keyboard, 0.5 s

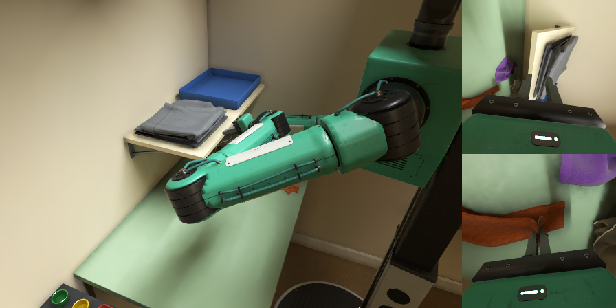R 147 892 1327, -10 97 23, -91 -18 37, 4. L 3 537 893, -66 52 54, -50 -84 20, 30. Base. Camera 953, 1 56 83, 100 -2 0

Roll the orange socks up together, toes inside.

R> a4 f6 x1
